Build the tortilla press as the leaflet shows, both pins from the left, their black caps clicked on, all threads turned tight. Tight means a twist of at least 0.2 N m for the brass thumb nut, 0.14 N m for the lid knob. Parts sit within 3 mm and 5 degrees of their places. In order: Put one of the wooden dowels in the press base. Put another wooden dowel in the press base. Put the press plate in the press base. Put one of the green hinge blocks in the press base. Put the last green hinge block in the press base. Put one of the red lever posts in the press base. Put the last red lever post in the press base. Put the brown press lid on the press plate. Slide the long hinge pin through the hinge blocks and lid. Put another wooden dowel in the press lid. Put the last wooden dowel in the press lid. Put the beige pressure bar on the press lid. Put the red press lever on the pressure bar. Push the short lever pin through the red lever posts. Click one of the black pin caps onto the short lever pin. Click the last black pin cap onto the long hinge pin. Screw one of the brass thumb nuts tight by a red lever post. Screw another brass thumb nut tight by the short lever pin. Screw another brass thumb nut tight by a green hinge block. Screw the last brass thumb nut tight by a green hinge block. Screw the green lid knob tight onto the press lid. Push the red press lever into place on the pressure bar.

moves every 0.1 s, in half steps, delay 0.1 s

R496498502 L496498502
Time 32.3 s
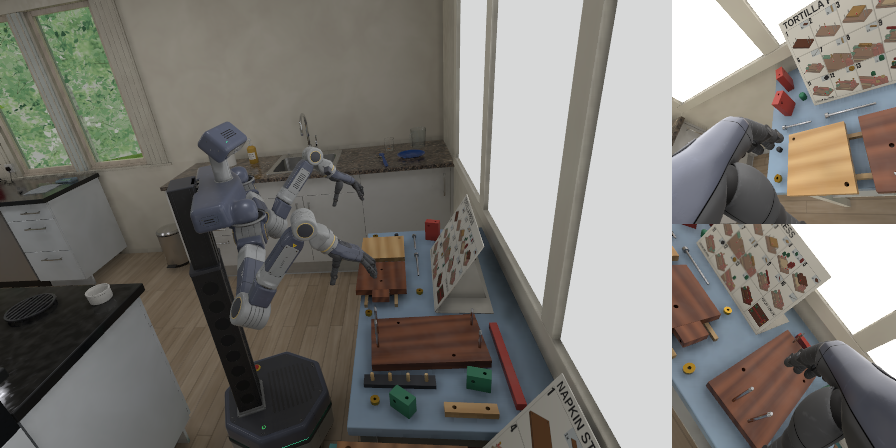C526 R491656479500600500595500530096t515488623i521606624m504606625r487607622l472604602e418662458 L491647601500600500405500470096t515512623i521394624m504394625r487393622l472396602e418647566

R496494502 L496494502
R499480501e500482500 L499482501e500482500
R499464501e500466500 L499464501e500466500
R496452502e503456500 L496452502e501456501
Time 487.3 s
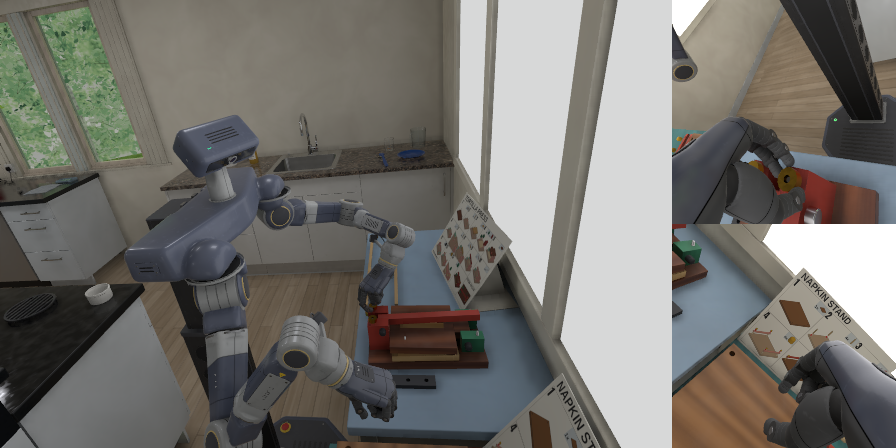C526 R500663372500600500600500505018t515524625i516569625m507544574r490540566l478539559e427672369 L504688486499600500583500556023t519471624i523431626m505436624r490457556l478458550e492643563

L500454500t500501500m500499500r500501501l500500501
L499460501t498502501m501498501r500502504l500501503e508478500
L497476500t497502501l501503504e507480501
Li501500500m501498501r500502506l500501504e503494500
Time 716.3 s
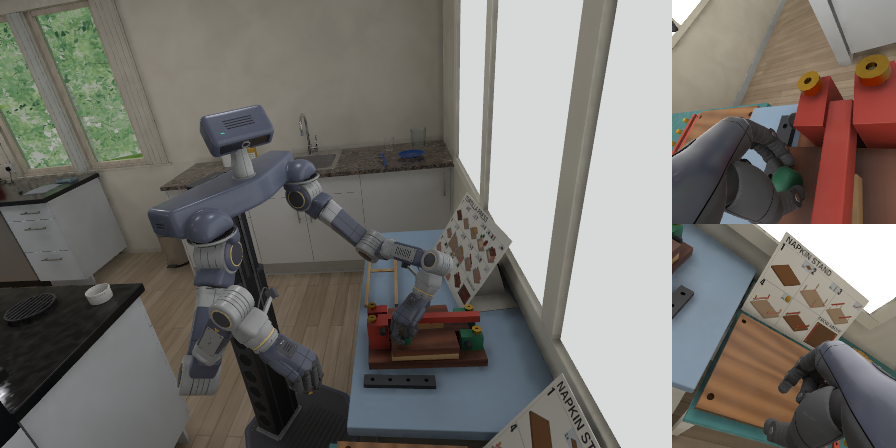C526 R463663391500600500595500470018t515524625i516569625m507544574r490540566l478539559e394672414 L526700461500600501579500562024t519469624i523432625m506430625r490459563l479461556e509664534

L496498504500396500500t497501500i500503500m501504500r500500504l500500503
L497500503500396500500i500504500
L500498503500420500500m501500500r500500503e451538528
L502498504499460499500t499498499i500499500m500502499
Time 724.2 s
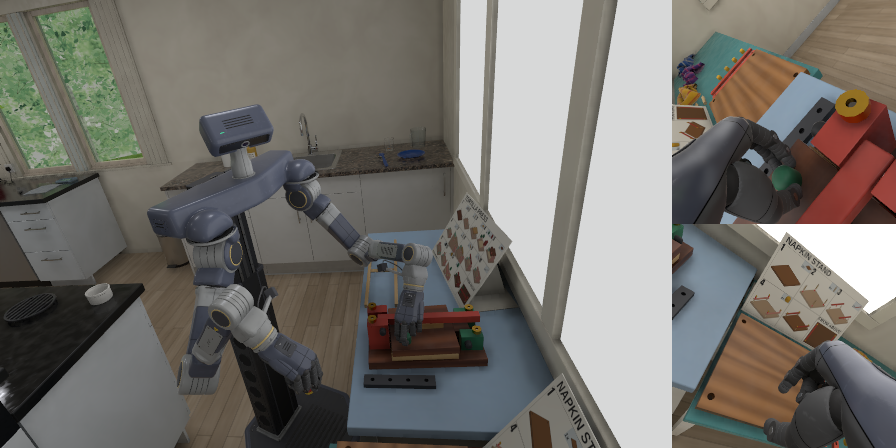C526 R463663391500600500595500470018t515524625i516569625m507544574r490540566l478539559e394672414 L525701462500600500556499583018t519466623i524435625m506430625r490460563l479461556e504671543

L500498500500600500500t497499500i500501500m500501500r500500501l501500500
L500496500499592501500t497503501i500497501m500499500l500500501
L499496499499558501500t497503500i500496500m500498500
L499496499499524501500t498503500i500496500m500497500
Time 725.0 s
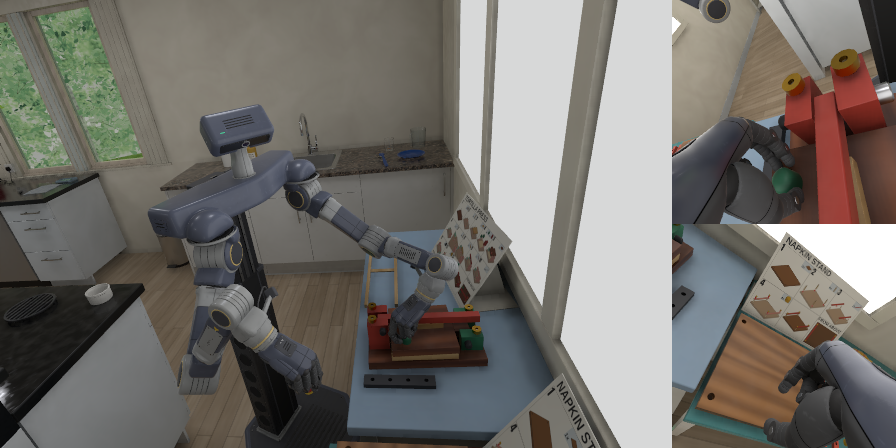C526 R463663391500600500595500470018t515524625i516569625m507544574r490540566l478539559e393672414 L526700461500600500594500534025t518471624i524432625m506430625r490460564l479461557e512658530

L497500503500476500500t499498499
L497500503500430500500
L496498504500398500500t499498499e464574576
L497498506500390500500t500497499
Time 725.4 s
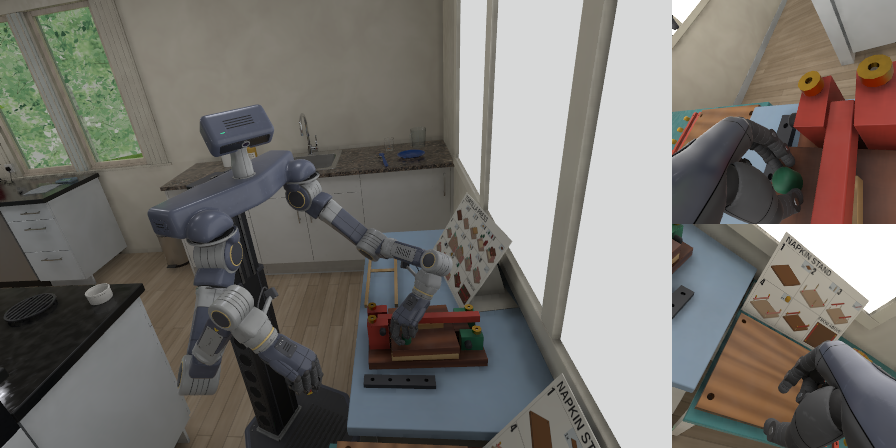C526 R463663391500600500595500470018t515524625i516569625m507544574r490540566l478539559e393672414 L525701461500600501570499571024t517470624i524432625m506431625r490460564l479461557e507668540

L497498506500390500500
L497498503500388500500t500499500
L497498503500388500500t500501501m500503499
L497498503500388500500m500504499
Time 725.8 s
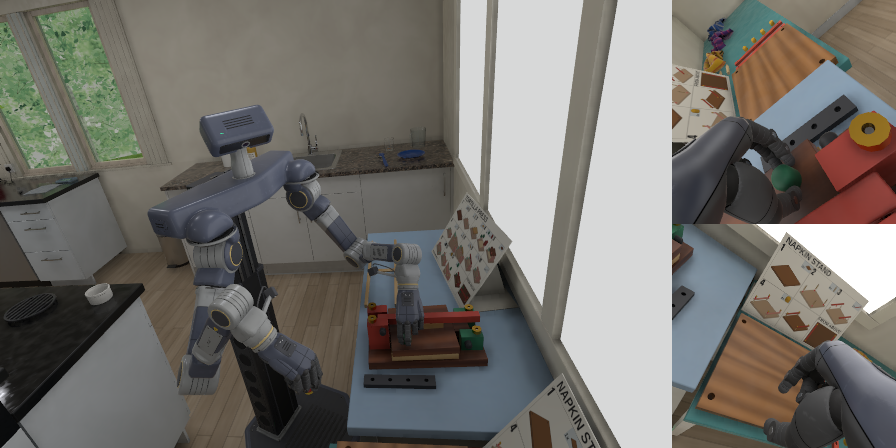C526 R463663391500600500595500470018t515524625i516569625m507544574r490540566l478539559e393672414 L525700461500600501494499600024t517469623i524432625m506429626r490460564l479461557e493681549

L497500503500388500500t498499501m501502499r500500503l500500502
L499500504500388500500
L502498504500414497500t499497500r500500502l500500502
L500498503500458497500t500496500m500501500
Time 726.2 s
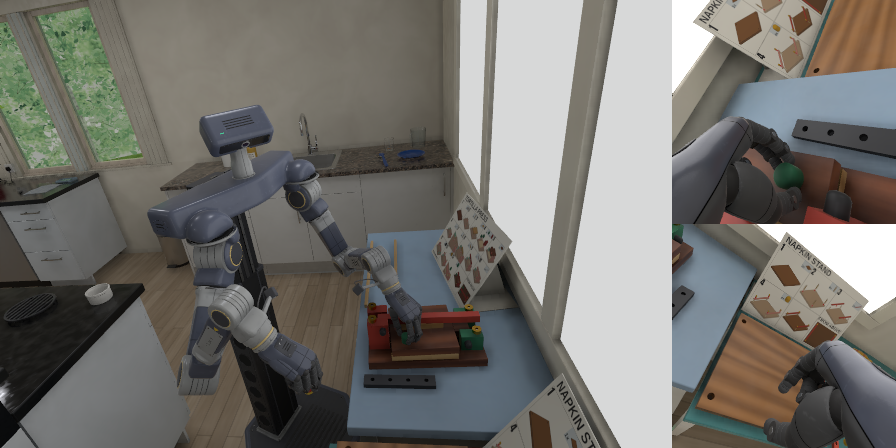C526 R463663391500600500595500470018t515524625i516569625m507544574r490540566l478539559e394672414 L524700461499600499431500572024t515469624i524430626m507429626r490460566l479461559e485685547

L500500503500514500500t500501500
L499502504501568501500t500496498i499504499m499503499r500500499
L500502506503600500500t501492497i499506498m499505498r500500497l501499498
L502500504500612500500t501489497i499507498m500506498
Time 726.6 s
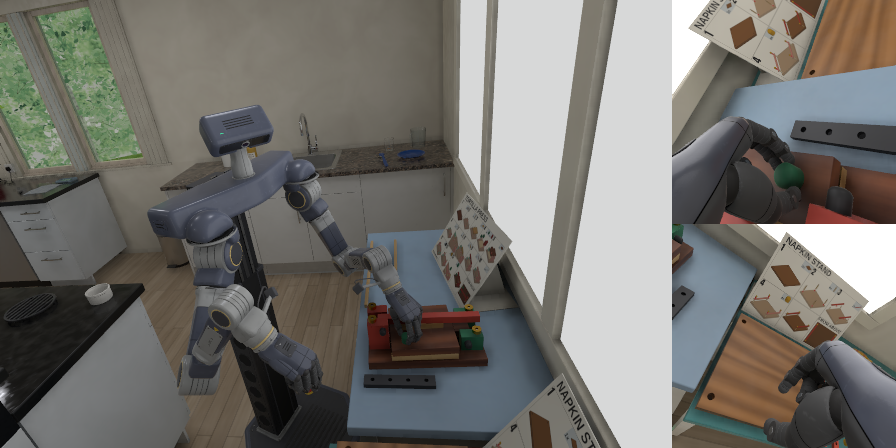C526 R463663391500600500595500470018t515524625i516569625m507544574r490540566l478539559e394672414 L525700462500600500448500586022t515467624i524430626m506430625r490460566l479461559e485685548

L499498501499614501500t500491498i499508499r500500497l501500497
L499498501499614501500r500500497l500500497
L500498503500614500500t496491497i500505499r500500497
L503498503499612499500i500503499r500500497l500500498
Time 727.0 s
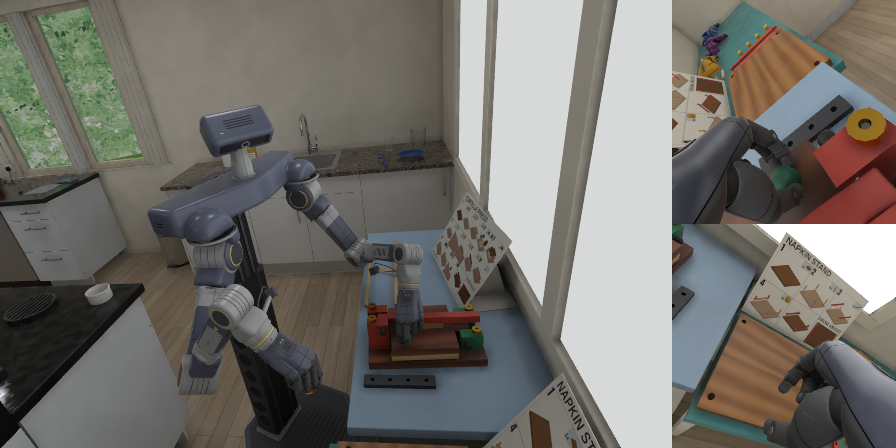C526 R463663391500600500595500470018t515524625i516569625m507544574r490540566l478539559e394672414 L525701462500600501529499596019t519466624i523434625m506430625r490460562l479461556e497678548

L503498500499612501500t497496499i500501500m500503499r500500499l501500500
L504496498499612501500t499502501i500498501m499500500r500500502l500500501
Lt498505501i500496501m500498500r500500502
L501496499499474501500t497506501i500496500m500497500l500500501
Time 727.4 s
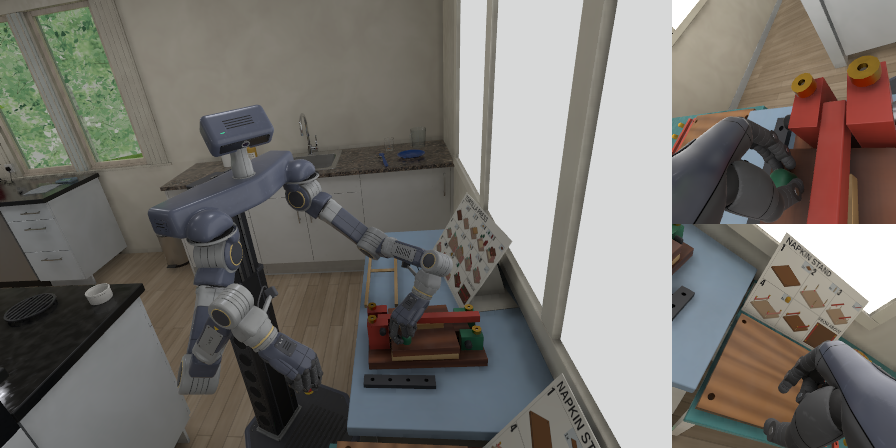C526 R463663391500600500595500470018t515524625i516569625m507544574r490540566l478539559e394672414 L526700462500600500589500546019t521466624i523434625m506430625r490460562l479461556e511661534

L497498503500412500500e468562566
L496498507500390500500i500499500m500501500
L496498504500388500500m500504500
L496498502500388500500t499503500r500500501l500500501
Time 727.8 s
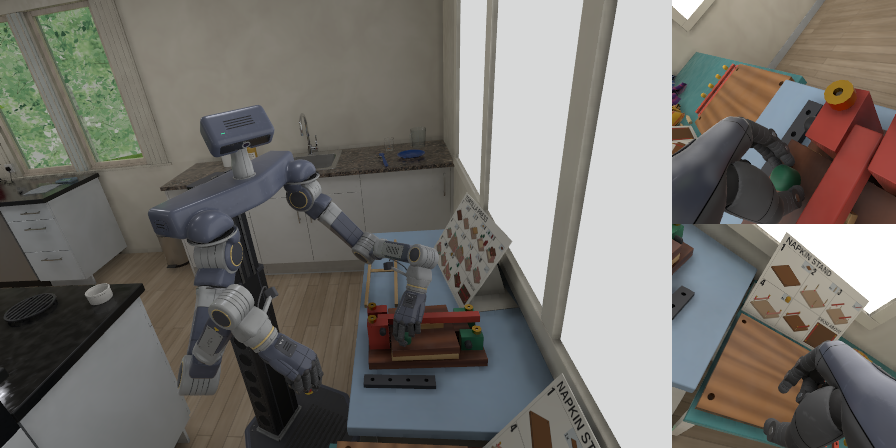C526 R463663391500600500595500470018t515524625i516569625m507544574r490540566l478539559e393672414 L525701462500600501545499590024t519469624i523432625m506428625r490460562l479461556e505671544

L499498501500390500500
L499498501500390500500t499503500m500505499
L500498503500388500500t496497500m500502499r500500503l500500503
L499500504500388500500t497497500m500501499
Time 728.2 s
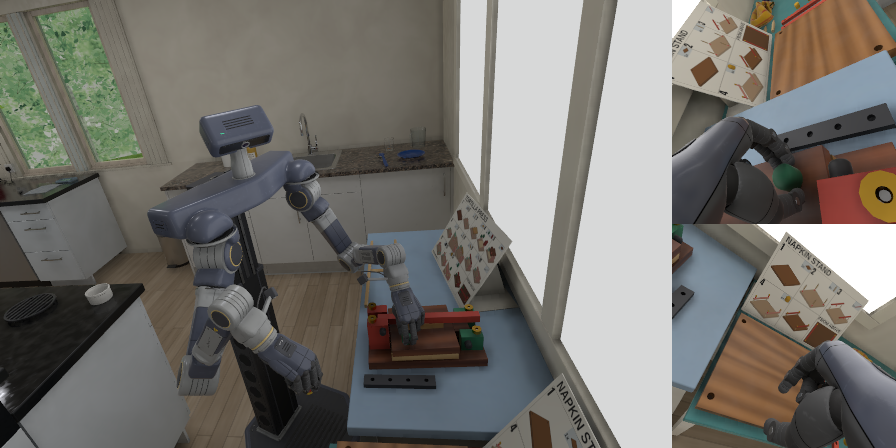C526 R463663391500600500595500470018t515524625i516569625m507544574r490540566l478539559e394672413 L525700461499600500454499589026t517471624i524431625m506429626r490460564l479461558e488684549

L499500504500412497500
L499498504500456497500t499497500i500501500
L500500506501514499500m500501500
L500500506501570501500t500497500m500500501
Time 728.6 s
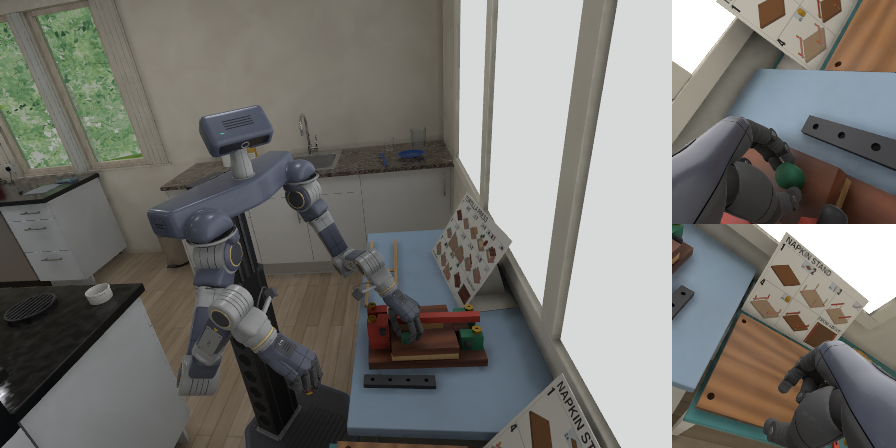C526 R463663391500600500595500470018t515524625i516569625m507544574r490540566l478539559e394672413 L525700461500600500425500566024t515468624i524430626m506429625r490460566l478461560e484685546

L502500504501602501500t500499499i499504499m500501500
L502498504500610500500t501495498i499506499m500504499r500499498l501500498e553472517
L500498503499612499500t501491497i499508498m500506498r500500497
L500498503497614500500l501500497
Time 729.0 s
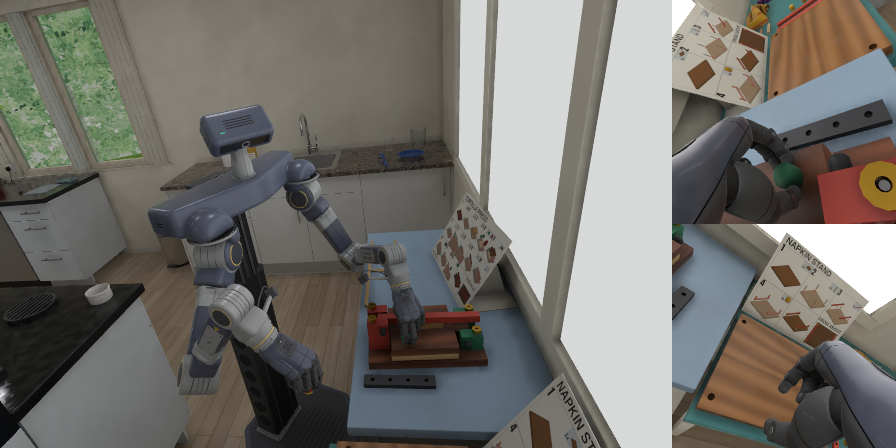C526 R463663391500600500595500470018t515524625i516569625m507544574r490540566l478539559e394672414 L525700462500600501487499599022t516467624i524430626m506429625r490460565l479461559e491682550

L499498501499614501500t499492498r500500497
L500498500499614501500i500505499r500500497l500500498
L500498500500614500500t498496499i500501500m500502499r500500499l500500499
L501498499500612500500t499501500i500497501m500499500r500500502l500500501
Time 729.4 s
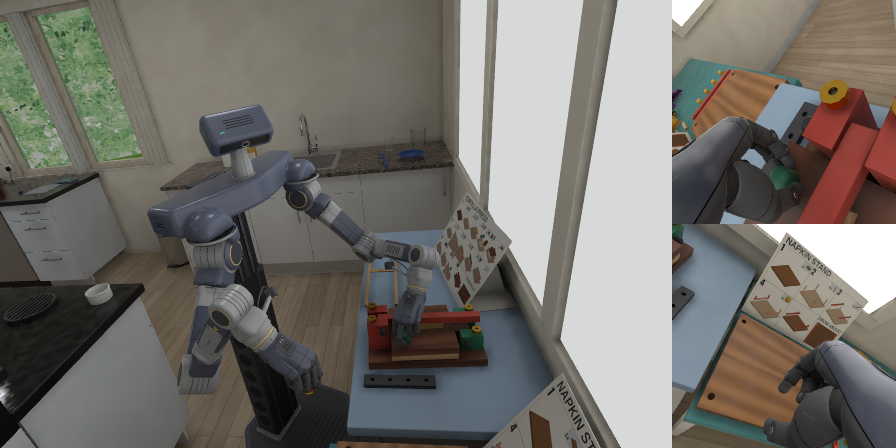C526 R463663391500600500595500470018t515524625i516569625m507544574r490540566l478539559e393672414 L525701462500600501566499575017t519465623i523436624m506430625r491460561l479461556e506670544

L501496499499562501500t498503500i500495501m500498500r500500502
L499496499499474501500t497503500i500498500
L497498503500412500500m500499500
L497498506500392500500m500502500
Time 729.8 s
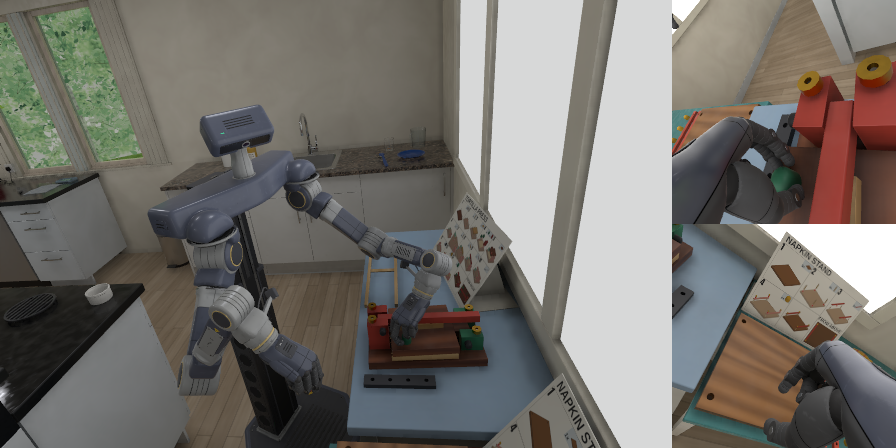C526 R463663391500600500595500470018t515524625i516569625m507544574r490540566l478539559e394672414 L526701461500600501577499564024t519469624i523432625m506428625r491460563l479461557e511663537

L496498504497390500500t497503500i500503500m500505500r499500503l500500503
L496498502499388499500t498504501m501500500
L499496501500414500500t498501500i500499500m500502499l500500502e451538525
L503496503499458501500t500494499i500501499m500504498r500499499l500500499
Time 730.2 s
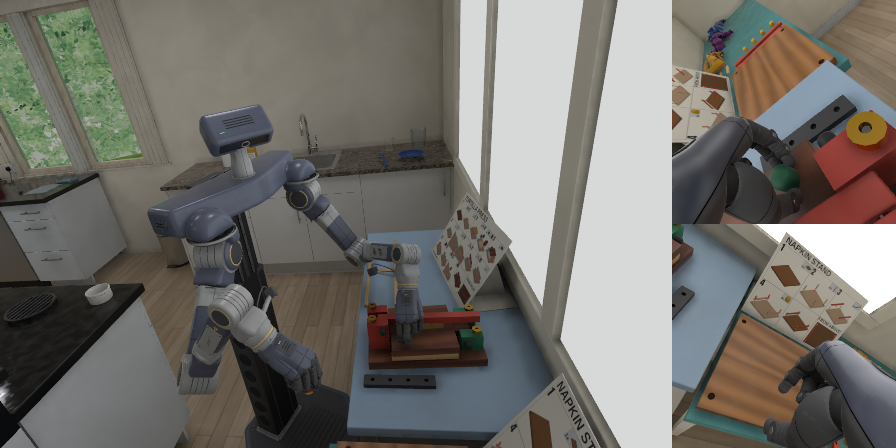C526 R462663391500600500595500470018t515524625i516569625m507544574r490540566l478539559e393672414 L524700462500600500502500600026t516471624i524433625m507428626r490460566l479461560e495679550

L503500503500514500500t500489497i499503499m499506498r500500497l501500497
L502502504501568499500
L502500504501602499500i499504499r500500497l501500497
L500498503500612500500t499495499m500505499r500500497
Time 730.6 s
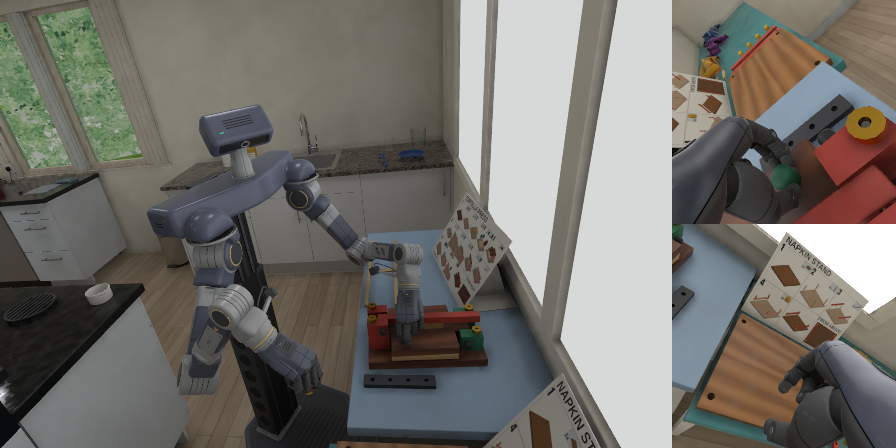C526 R463663391500600500595500470018t515524625i516569625m507544574r490540566l478539559e394672414 L525701462501600501529499596020t517466623i523432625m506429625r490460563l479461557e499677549

L501498501499614501500t498498500i500502500m500503500r500500499l500500499
L500498500499614501500t498501500i500499500m501500500r500500502l500500501
L499496499499590501500t497502500i500497501m500499500r500500502
L499494499499544501500i500498500
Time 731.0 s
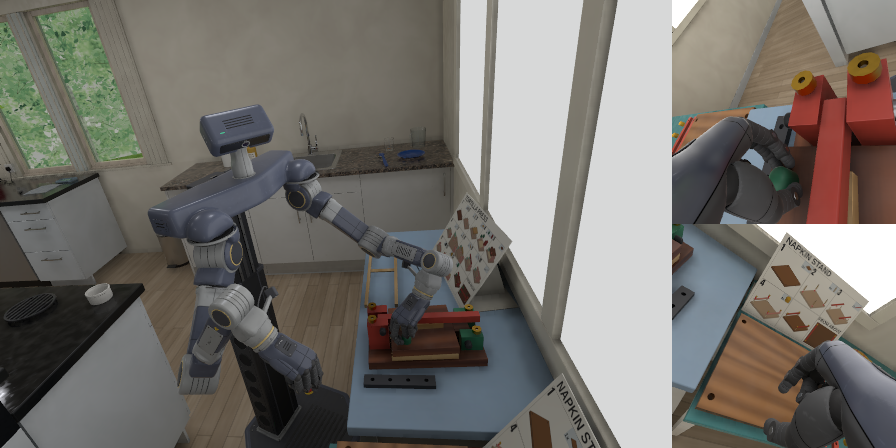C526 R463663391500600500595500470018t515524625i516569625m507544574r490540566l478539559e394672414 L526701462501600501589499545020t519467623i523434625m506429625r490460562l479461556e511661536

L497494500i500499500
Li500501500m500502500
L496496502499502501500t498497499m500504499
Lm500503500
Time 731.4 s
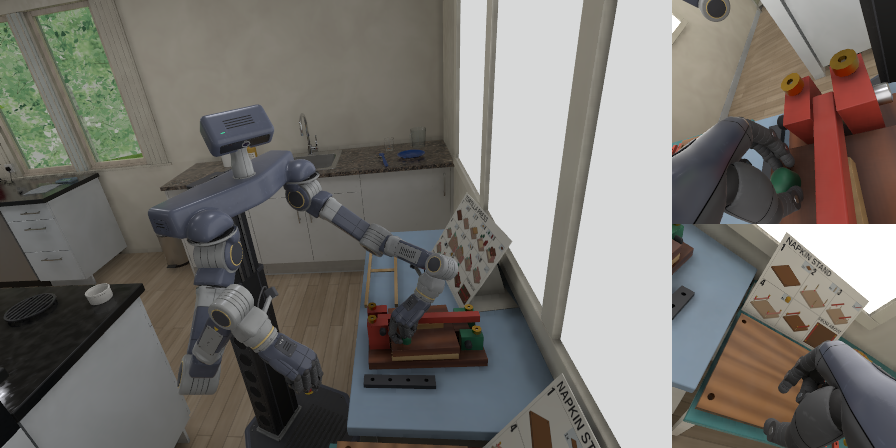C526 R463663391500600500595500470018t515524625i516569625m507544574r490540566l478539559e393672414 L526700462500600500594500535023t518469624i523433625m506430625r490460563l479460557e513657532

Lt499496499
L497498500500476500500t498495499m500501500
L497498500501430499500t498494499
L497498500500400500500e466570576
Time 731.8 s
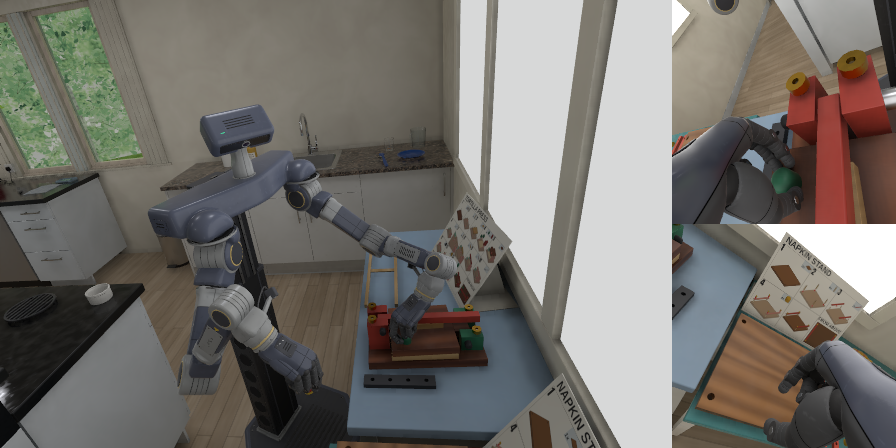C526 R463663391500600500595500470018t515524625i516569625m507544574r490540566l478539559e393672414 L526701461500600500588500547022t517470624i523433625m506431625r490460563l479460557e512658533

L497496503500390500500t499493498m500502499
L496498504500388500500t500493498
L496498502499388499500t501493498
L497498500499388499500m500504499
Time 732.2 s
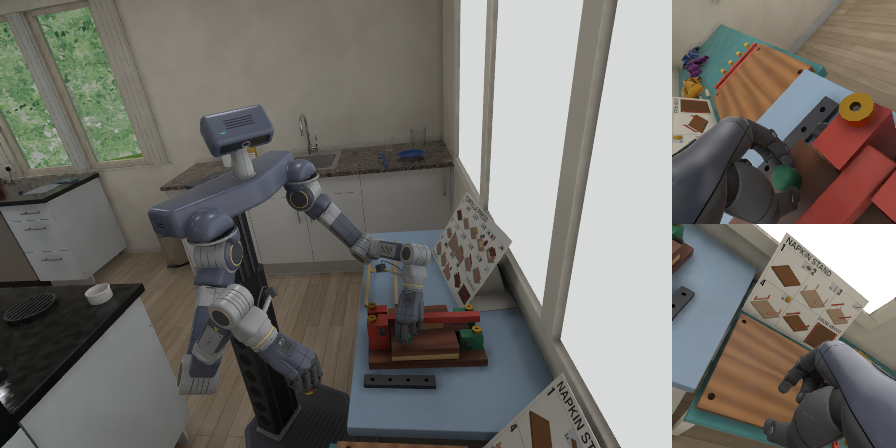C526 R463663391500600500595500470018t515524625i516569625m507544574r490540566l478539559e393672414 L525700462500600501525499597022t514468623i523432625m506430625r490460563l479460557e503674548

L499498501500388500500t502494498m500505499
L499500501500388500500t501499500m501502500r500499503l500500502
L499500501500388500500t502496499i499505499m500504499r500499501l500500501
L500498503499412499500t501493499i499506499m500506498r500499498l500500498
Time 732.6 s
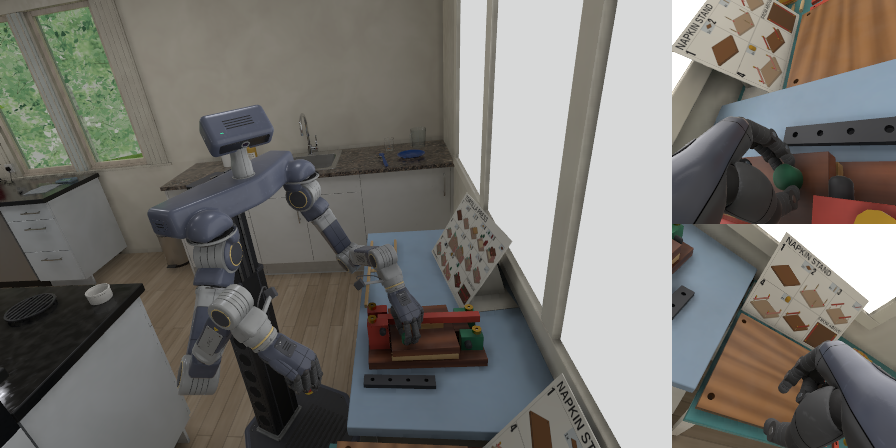C526 R463663391500600500595500470018t515524625i516569625m507544574r490540566l478539559e393672414 L525700461499600500437500578022t515468623i524432625m506429626r490460565l479461558e487684548

L502498504499456499500
L502500507501512499500t501492498r500500497l501499498
L503500508503568500500r500500497l501499498
L504500507501602501500l501499498
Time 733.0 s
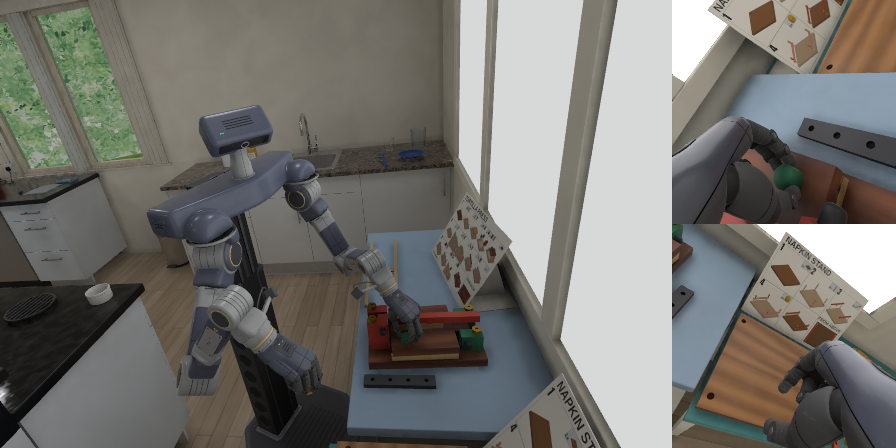C526 R463663391500600500595500470018t515524625i516569625m507544574r490540566l478539559e394672414 L524700461500600500433500574021t516467624i524433625m506430625r490459561l479460556e486684547

L503500506500612500500t498493498r500500497l500500498e553472520
L500500503499614499500t497493498i499507498m500503499r500499497l500500498
L500500503500614500500
L503498503499614501500t494493498i500505499m501504499l500499498
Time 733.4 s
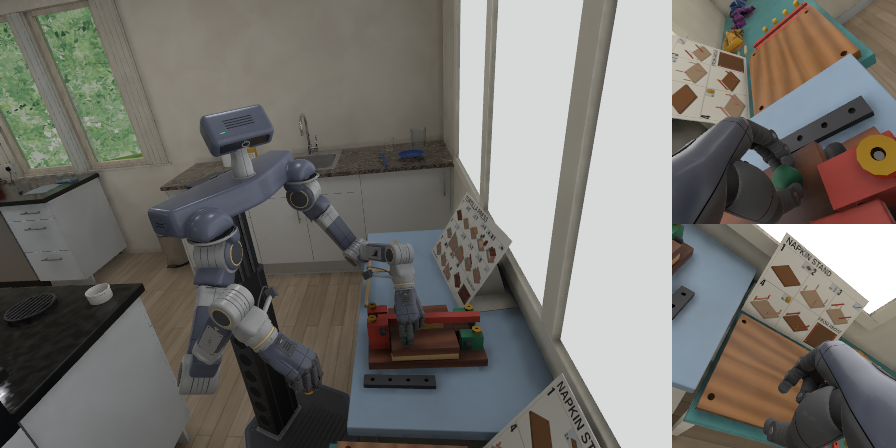C526 R463663391500600500595500470018t515524625i516569625m507544574r490540566l478539559e394672414 L524700461501600502518498598018t519466623i523435625m506431625r490459558l479459553e500676549

L506498503497614503500i500502500r499499498
L506498500497614503500t497497499i500499500m500502499r500500499
L506496497497614500500t500501500m499500500r500500501l500501501
L504494496497564500500t499503500i500497500m499498500l500501501
